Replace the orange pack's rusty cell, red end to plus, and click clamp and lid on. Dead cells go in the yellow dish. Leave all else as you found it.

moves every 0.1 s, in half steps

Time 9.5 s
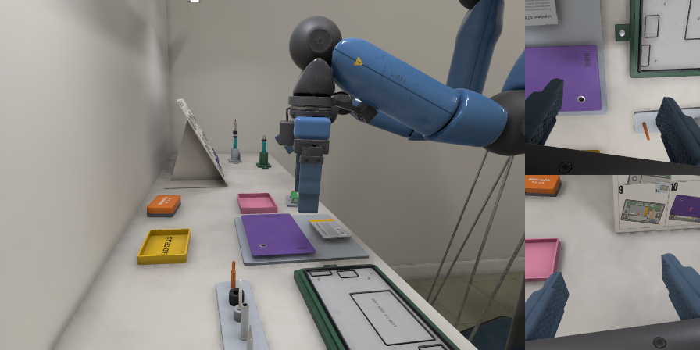C514 R516531494419558487476487596094e639512479 L519536371500600500495500400094e595503371

hold
B502500502
B506499509
B513497518
B519496527
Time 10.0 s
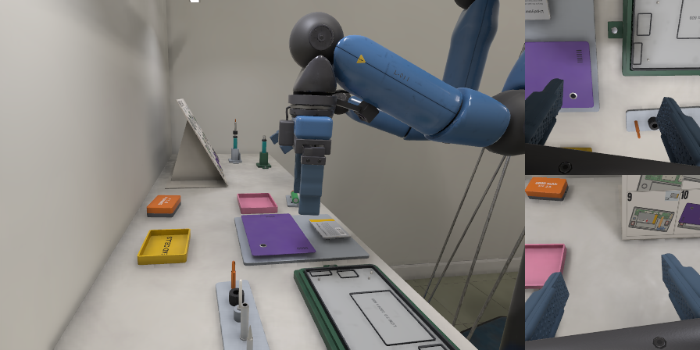C514 R511531489420557484472487595094e635512479 L518535366499600500499500400094e594503370

B524496534
B529495540
B532495545
B534495549
B535495550
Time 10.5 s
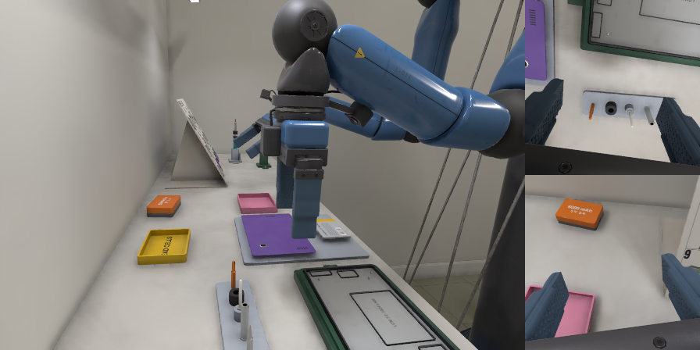C514 R484532466423558471457487589094e611512478 L512536347500600500515500401094e588503363

B535494550
B533494548
B531495545
B528495540
L503498500 B524496533
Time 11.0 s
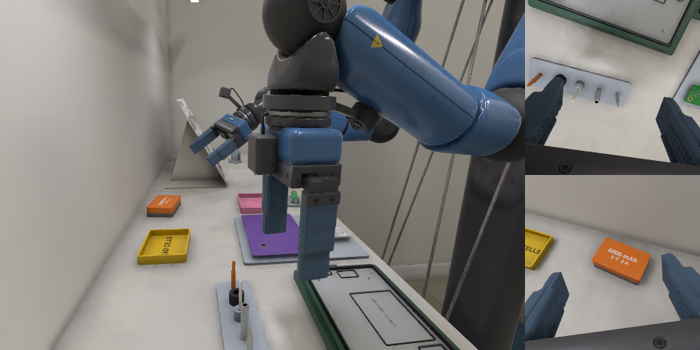C514 R462532439430558458442487580094e584512471 L510536326500600500532500405094e581503354

B518497526
B512498518
R504496501 B506499509
hold
hold
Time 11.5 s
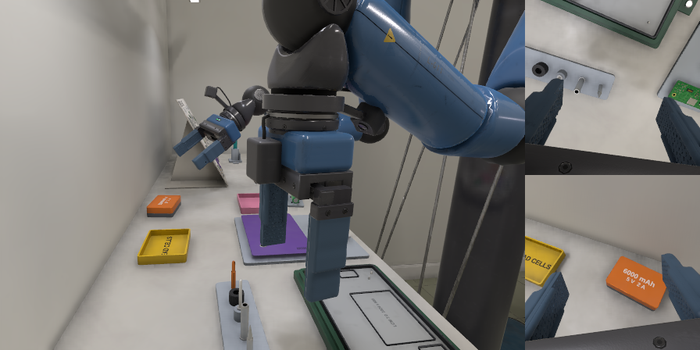C514 R457532431432558455438487578094e575512468 L510536320500600500536500407094e580503351

hold
hold
hold
R494508500503492494500 L496502502511490505488
R492514500505482489500 L494500506520478511500
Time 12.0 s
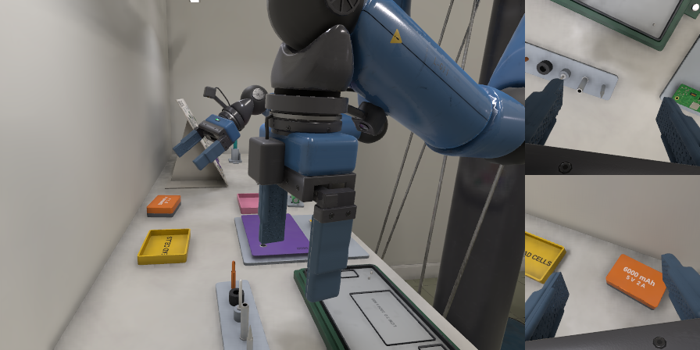C514 R457533431435560453435488575094e574512468 L510536321497600505541506409094e580503351

R494516500508476486500 L494498506524474512500
R499512501511474483500 L496498507526474511500
R499510501512474484500 L496500507527474509500
R497510503512472484500 L494500506528474508500
R496514504512472484500 L494498506527476506500
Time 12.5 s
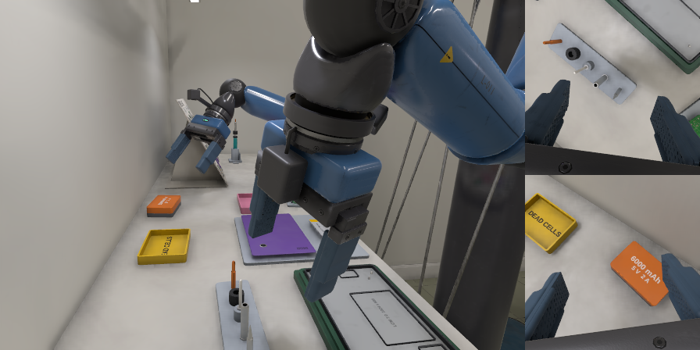C514 R456536432458573447417492555094e560510467 L508536322484595528560532427082e583503347

R493514504514472486500 L496498507527476504500
R492516506515472487500 L496498507528476502500
R487518507515472490500 L496496507531476502500
R485520507515472490500 L497496506531478499500
R485520507515470490500 L496496504531478499500
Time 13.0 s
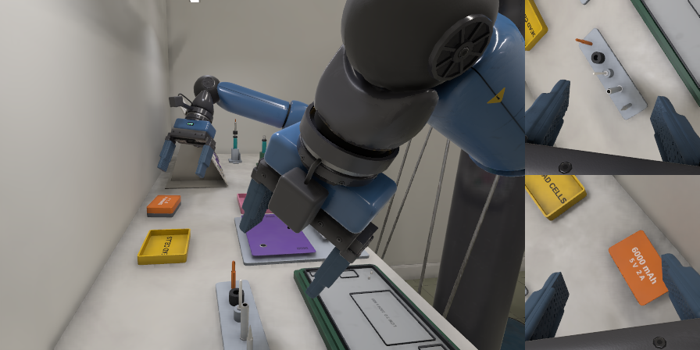C514 R452541433481584449404496529094e544505467 L507535324475584548574549454082e584503344

R483522506515470493500 L496496504530478498500
R482524507517472494500 L497496506531480497500
R483524506517472494500 L497496506531480497500
R483524503515472495500 L496496504532480495500
R484524499513476498500 L497496503532482495500
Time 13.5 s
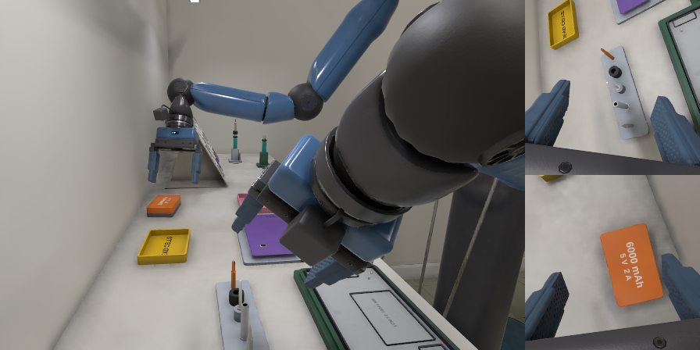C514 R448548435499591460400500502094e529498465 L506534326466567566582555485082e585502340

R489524495508484500500 L499494504532482492500
R494514494506492500500 L499494504532484492500
L497494503532484492500
R499498501 L497494503532484492500
L497494503534484491500
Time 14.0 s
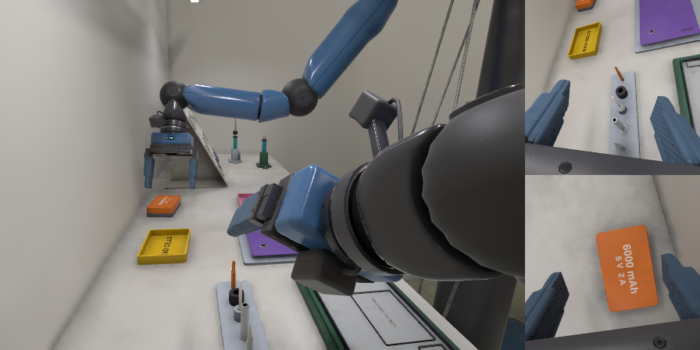C514 R446551434502593463400500496094e525495463 L505533326460548578586548515082e586501337

L497494503534486491500
L497494503532486489500
L497494503532488489500
L497494503534488491500
L499494501535488489500
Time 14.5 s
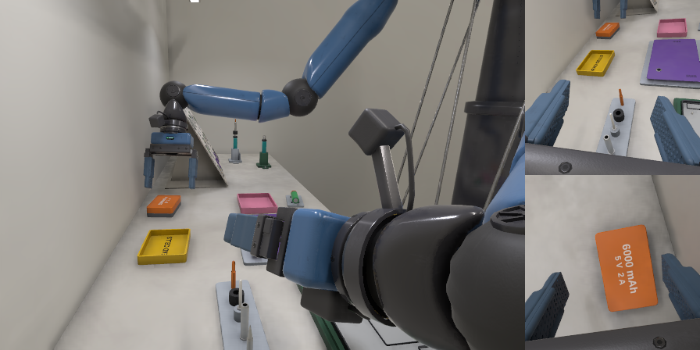C514 R446551434501593463400500496094e525495463 L504531327453525585587530539082e586500335

L499494501534488488500
L497494500534488488500
L497494500534490488500
L497494500534492488500
L497494500532492489500
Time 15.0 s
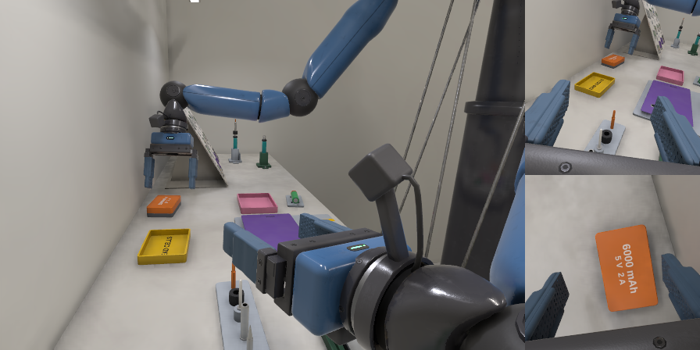C514 R446551434501593463400500497094e525495463 L504530327447504585585504553082e585499333

L497496500520494494500
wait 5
L501500501
hold
hold
hold
R504508490
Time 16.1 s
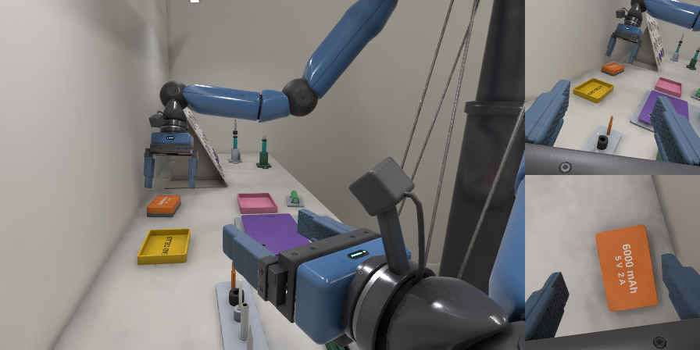C514 R446551434501593463400500497094e525495463 L503529327445500584584500555082e585499333

R505518480
R502526474
R499526475
R498526482
R497526492
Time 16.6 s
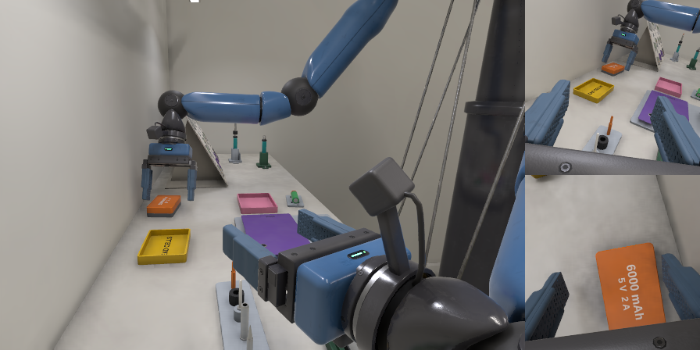C514 R447558428501593463400500496094e524494461 L503529327445500584584500555082e585499333

R498520496
R499512499
R500506500
hold
hold
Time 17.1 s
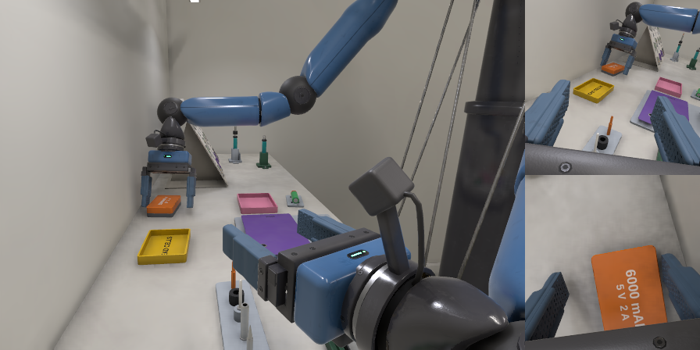C514 R446561428501593463400500496094e524494461 L503529327445500584584500555082e585499333

R500498500500498500460
R500498500500498500460
R500498500500500500460
R500500500
R501500501500500500469
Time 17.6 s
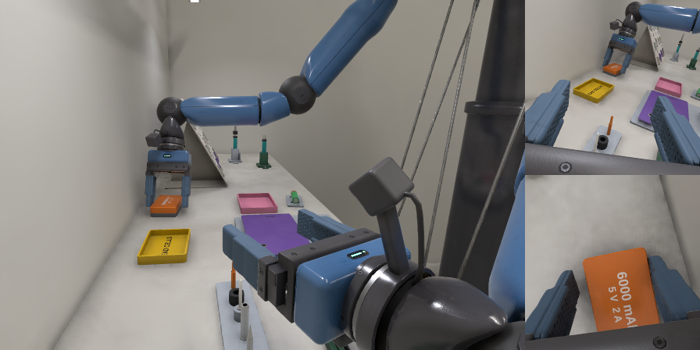C514 R446561428502593463400500496065e523494461 L503529327445500584584500555082e585499333

hold
R500500500
hold
hold
hold
R503482497
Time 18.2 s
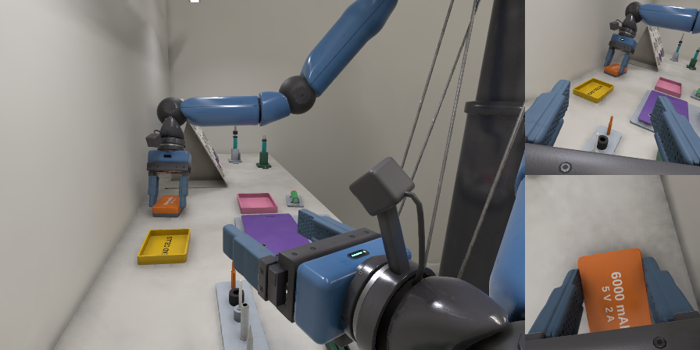C514 R446561428502593463400500496059e523494461 L503529327445500584584500555082e585499333

R507464493
R524452478
R543446461499498499500
R555444445499490499500
R562448432500484500500
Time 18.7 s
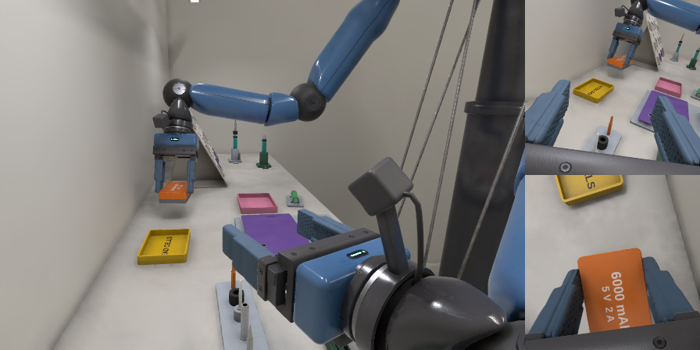C514 R454548420503593463400500493059e531498458 L503529327445500584584500555082e585499333

R563456425500480500500
R562462421499480499500
R559464415499480499500
R556466413500480500500
R552470411500480500500
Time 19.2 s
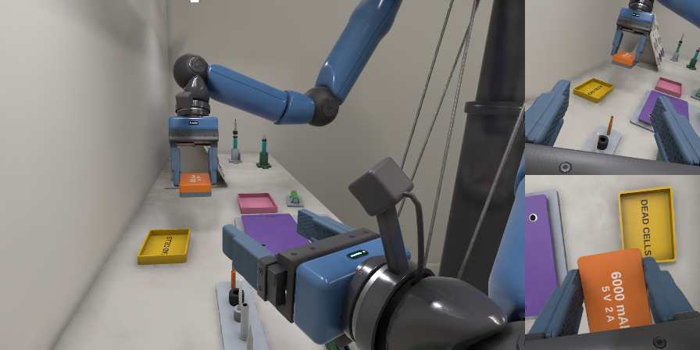C514 R471538397509593464403500474059e537500450 L503529327445500584584500555082e585499333

R550474410500480500500
R546476406500480500500
R542476404500480500500
R538476403499480499500
R535478403499480499500
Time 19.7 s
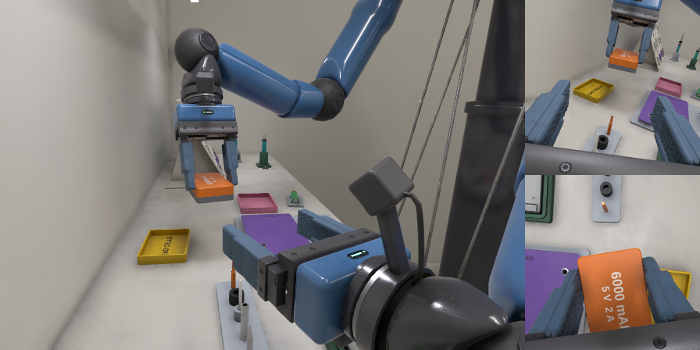C514 R483532371517593467410500456059e535495437 L503529327445500584584500555082e585499333

R535478403500482500500
R536476404501484501500 L500498503
R535474412499490501500 L490498513
R532474423499494501500 L479498527
R527478443 L471498544
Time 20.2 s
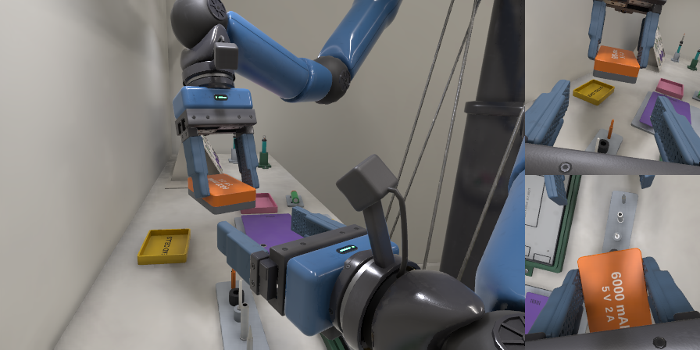C514 R492526345520593469416500445059e534485421 L501529330445500584584500555082e585500335

R519484463 L466500553
R510490481 L468500547
L477500536
L488498519
hold
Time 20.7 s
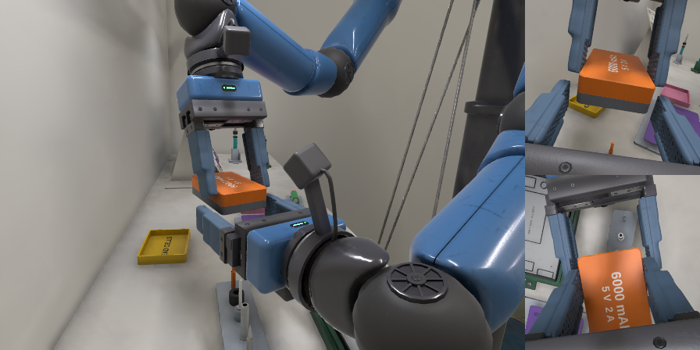C514 R494524340520593469416500445059e534483418 L494529341445500584584500555082e583501340

hold
hold
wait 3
R501498501
hold
R501498501
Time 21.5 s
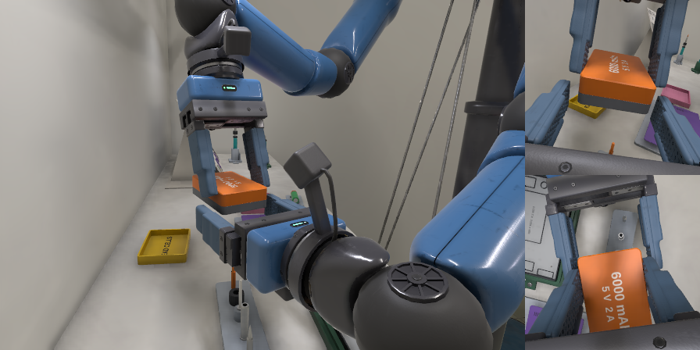C514 R495524340520593469416500445059e534483418 L494529341445500584584500555082e583501340

hold
hold
L493498513
L485498524500502500500
L479500533
L478500534
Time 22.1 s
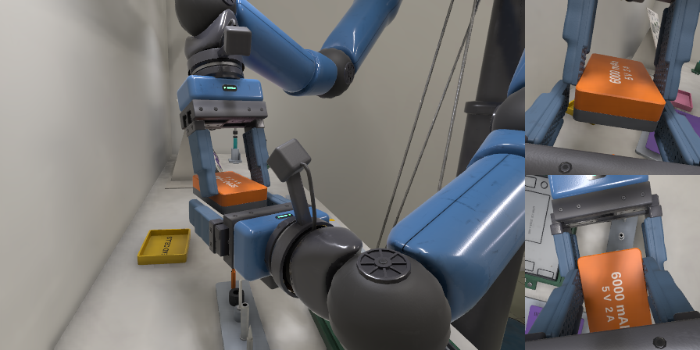C514 R495524340520593469416500445059e534483418 L491529346446500584584500554082e582501341

L479500533
L481498529
L486498523
L492500514
L496500507
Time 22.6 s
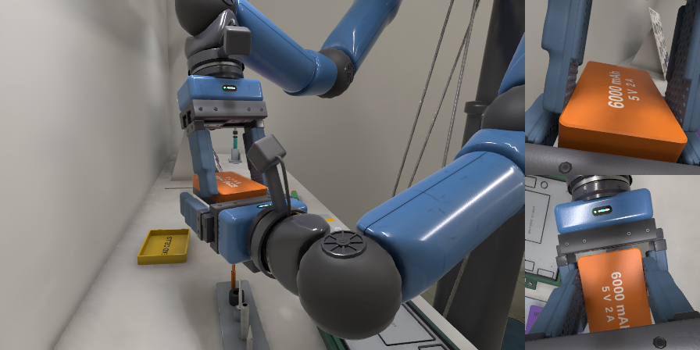C514 R495524340520593469416500445059e534483418 L487529352446500584584500554082e581501344

hold
hold
L503498500500500500470
hold
hold
L500500500
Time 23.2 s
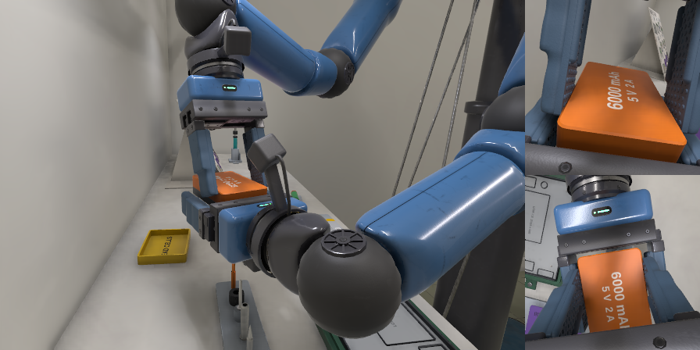C514 R495524340520593469416500445059e534483418 L487529352446500584584500554071e581501344

hold
hold
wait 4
R501494501
R501488501
R501484501
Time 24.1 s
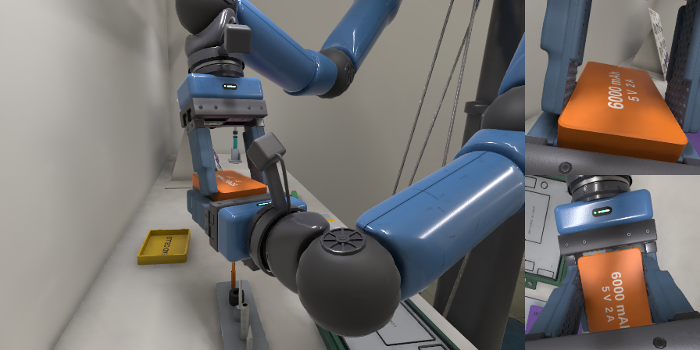C514 R495523340520593469416500445059e534483418 L487529352446500584584500554063e581501344

R501480501
R501476501
R501474501
R500478500
R500484500
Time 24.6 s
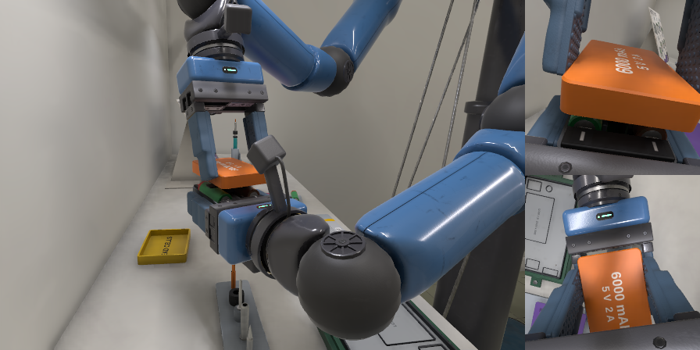C514 R495518340520593469416500445059e534482417 L487529352446500584584500554063e581501344

R500482500
R501482501
R501484501
R500486500
hold
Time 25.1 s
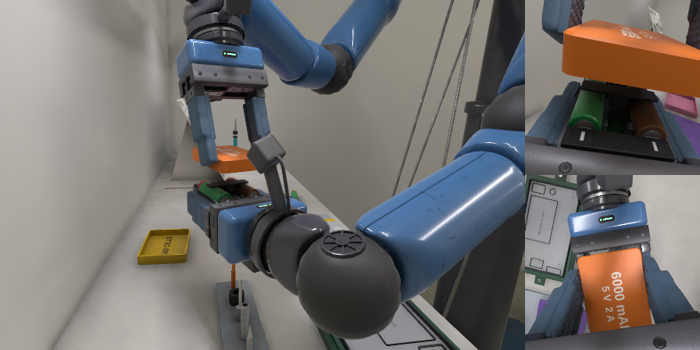C514 R494514340520593469416500445059e533481417 L487529352446500584584500554063e581501344

R500496500
hold
hold
R493498519499502499500
R484496537499508499500
R474490550496520499500
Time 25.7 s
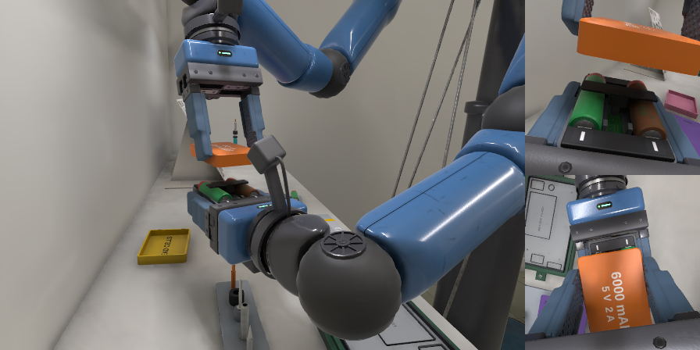C514 R492513345519592467414500449059e533483419 L487529352446500584584500554063e581501344

R467486557493530499500
R465488566493534499500
R465492571494536500500
R462500580496538499500
R461508590496538499500
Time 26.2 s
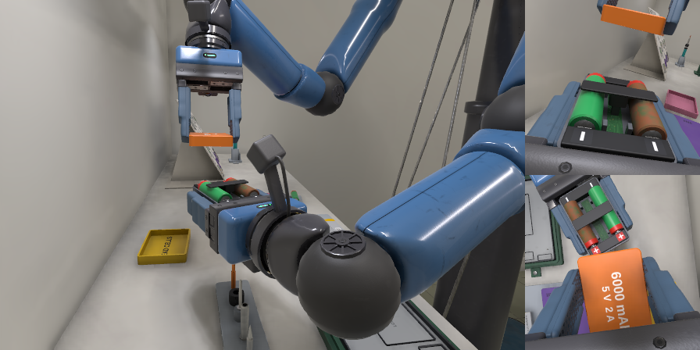C514 R482512365507590457402499481059e534493433 L487529352446500584584500554063e581501344

R462516597497536500500
R464522601499534501500
R467528601500534500500
R470534601501532499500
R471540600503530500500
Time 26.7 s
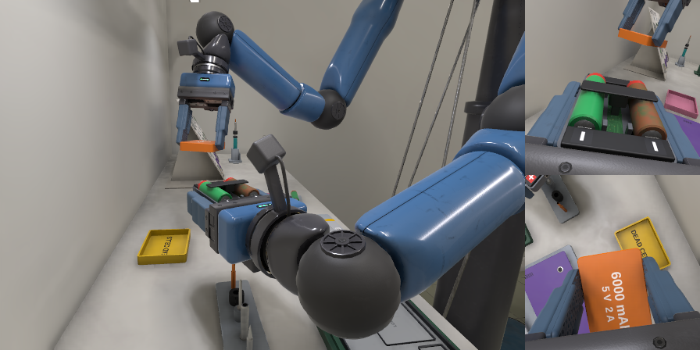C514 R473519393493590456401499514059e540502449 L487529352446500584584500554063e581501344

R472544598501530501500
R475546598503530500500
R477550597503530500500
R478552595503530500500
R479556594504532498500
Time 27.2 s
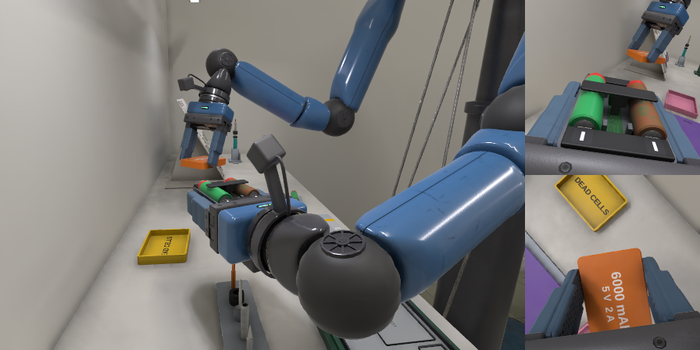C514 R466533420481590462409499541059e549507461 L487529352446500584584500554063e581501344

R481560592503532497500
R484564589503534497500
R485564585506534497500
R486564578506534497500
R490560565503528497500
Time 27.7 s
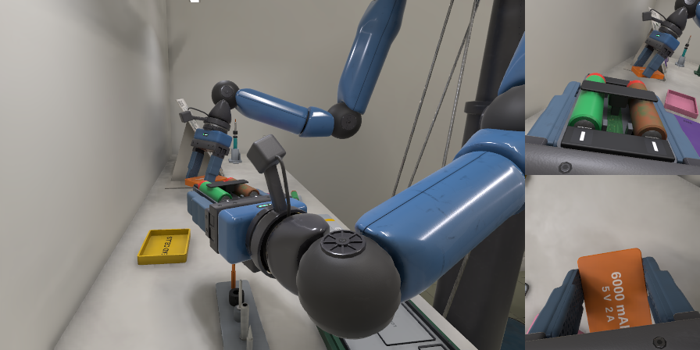C514 R462551444474592471426500568059e556509466 L487529352446500584584500554063e581501344

R494556550503522497500
R495550531501514499500
R498544517501508499500
R499532507
R500520503500500500511
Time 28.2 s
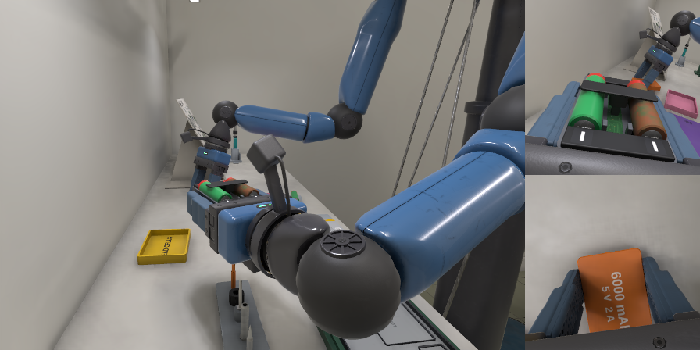C514 R461563450473593475433500574059e557510468 L487529352446500584584500554063e581501344

R500510500
hold
hold
hold
hold
hold
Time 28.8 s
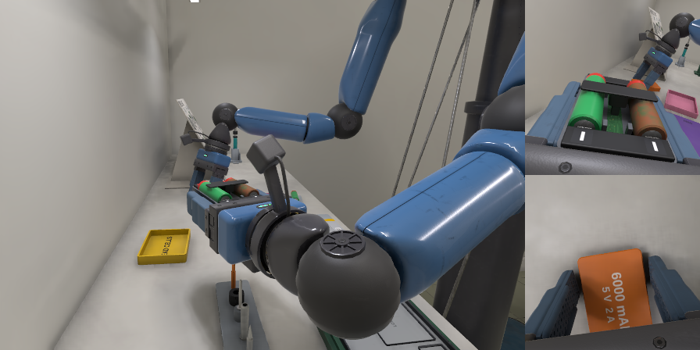C514 R461564450473593475433500574070e557510468 L487529352446500584584500554063e581501344

hold
hold
hold
R501498499
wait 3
R501482501
R503460497499498501500
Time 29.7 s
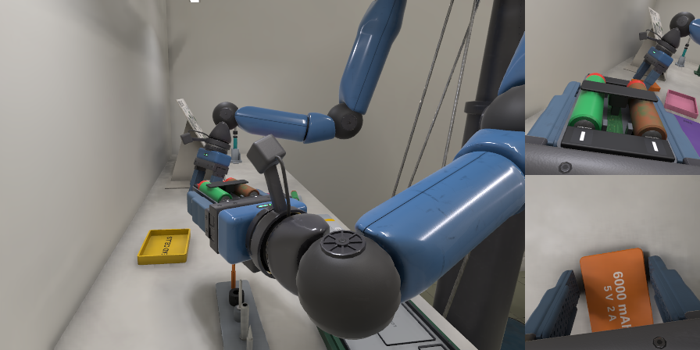C514 R461562450473593475433501574070e557510468 L487529352446500584584500554063e581501344

R505440486496490504500
R509430470493482507500
R513434460492474509500
R516440452489468509500
R517444442486466509500
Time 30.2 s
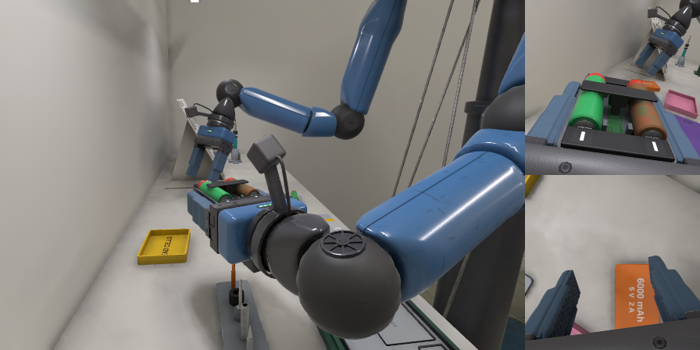C514 R464545441473589464420500560070e558510467 L487529352446500584584500554063e581501344

R518446435485468507500
R521448429485468507500
R524448420486466506500
R524450415485466505500
R525452410485466505500
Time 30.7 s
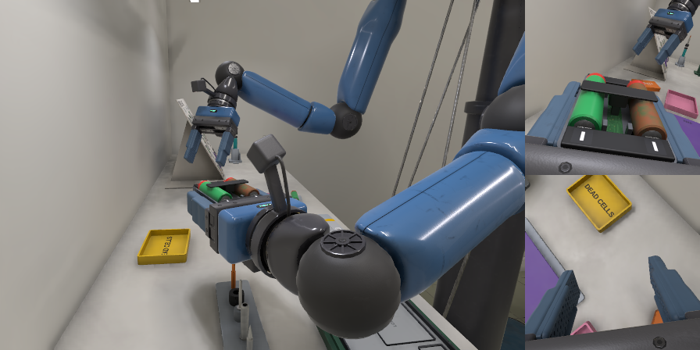C514 R470531420482581444405500532070e555509465 L487529352446500584584500554063e581501344

R526456406486468503500
R526458403486468500500
R526460400486466500500
R526462400486466500500
R526466400486466500500
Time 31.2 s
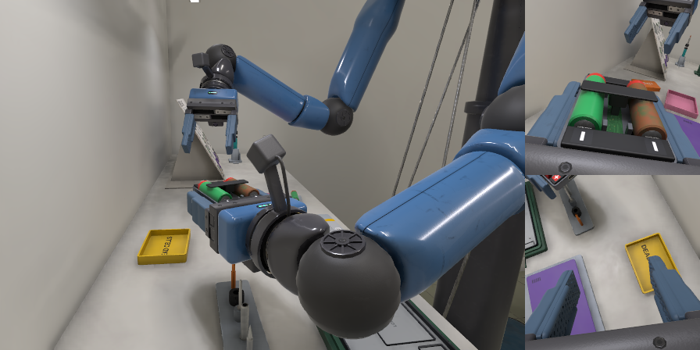C514 R477519393500573431400501500070e547506458 L487529352446500584584500554063e581501344

R525470402486466500500
R523472403486466497500
R523476409487468496500
R524480415489468497500
R522484419489466497500
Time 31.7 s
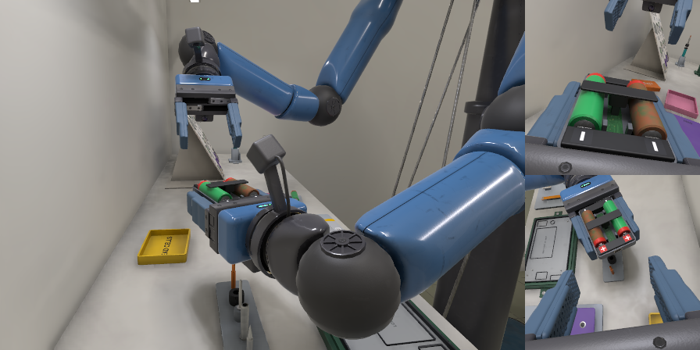C514 R483513367525564427405501468070e536499446 L487529352446500584584500554063e581501344

R522490425490466496500
R523496433490470496500
R519502449491478497500
R516506463496488499500
R510504481
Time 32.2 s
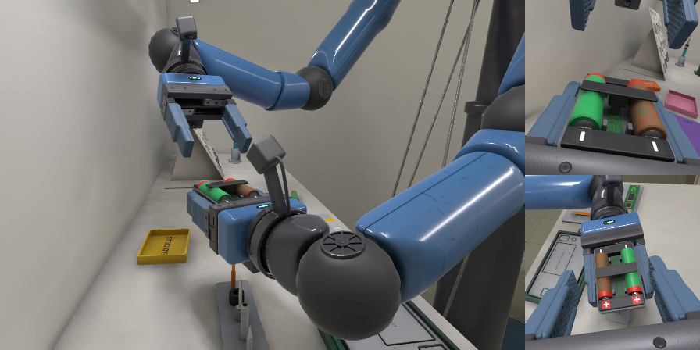C514 R488512350544557431416500446070e528490435 L487529352446500584584500554063e581501344

hold
R499498501500500500500
hold
hold
R510510487
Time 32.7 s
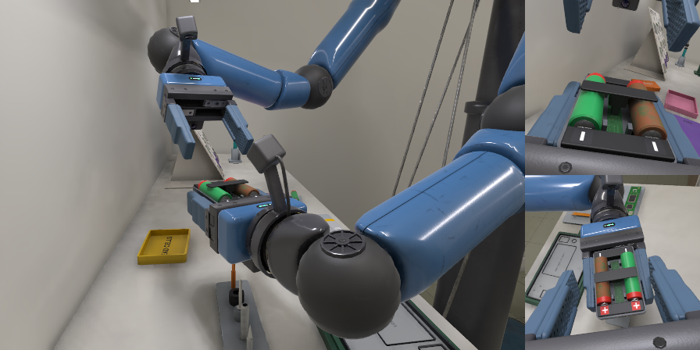C514 R488512350544557431416500446070e528489435 L487529352446500584584500554063e581501344

R519522474499500499500
R521528473
R516528477
R510524487
R504518496
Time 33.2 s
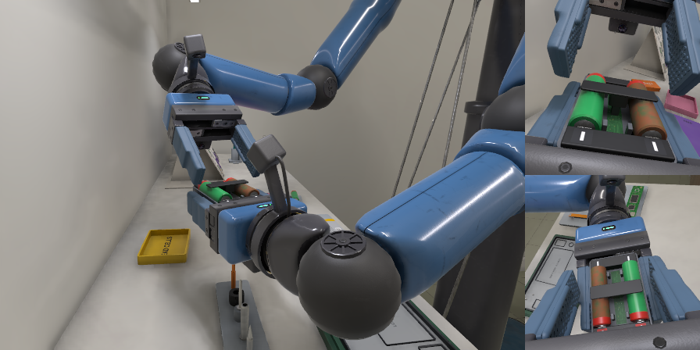C514 R492519343545557431416501446070e530490432 L487529352446500584584500554063e581501344

R500510500
hold
hold
R501500501500498500472
hold
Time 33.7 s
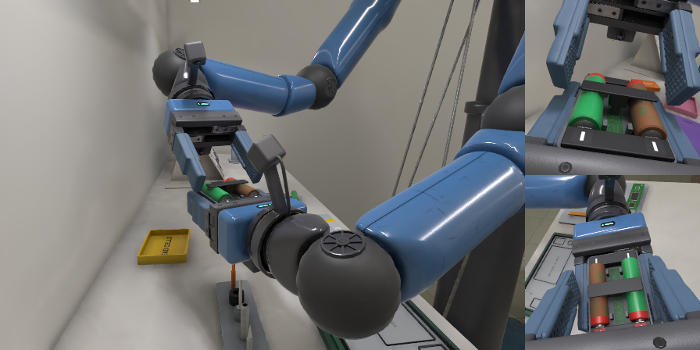C514 R492521343545557431416501445070e530489432 L487529352446500584584500554063e581501344

hold
hold
hold
hold
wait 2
R500494500
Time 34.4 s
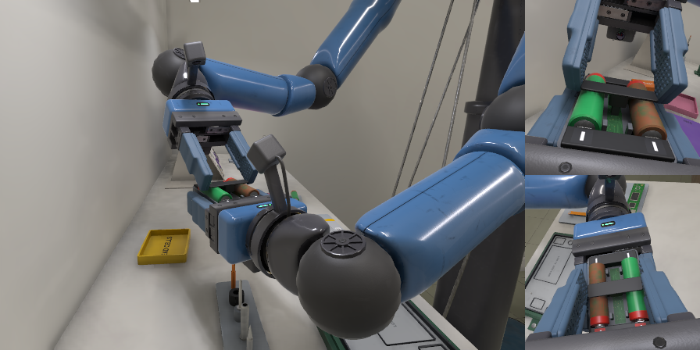C514 R492521343545557431416501445053e530489432 L487529352446500584584500554063e581501344

R500488500
R500482500
R501482501
R501482501
R501484501
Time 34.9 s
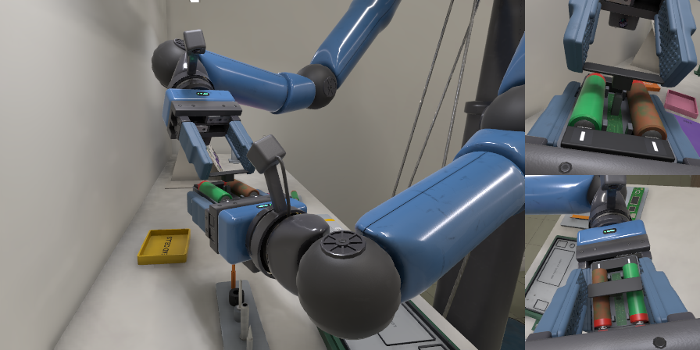C514 R492517344545557431416501445053e530489432 L487529352446500584584500554063e581501344

R500482500
R500484500
R500490500
hold
hold
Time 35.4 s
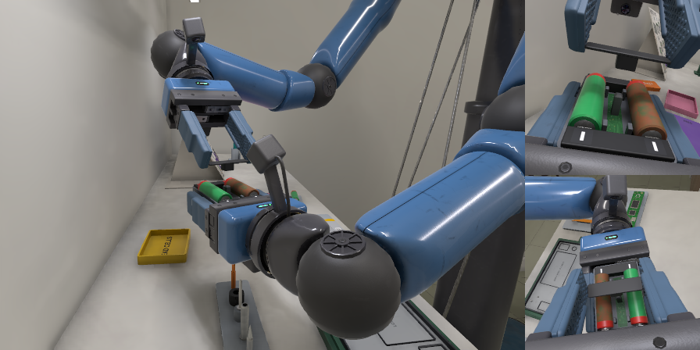C514 R492514343545557431416501445053e529489432 L487529352446500584584500554063e581501344

hold
R498498517500502500500
R491496536500504500500
R483484556500514500500
R475472570500524500500
R473474580500530500500
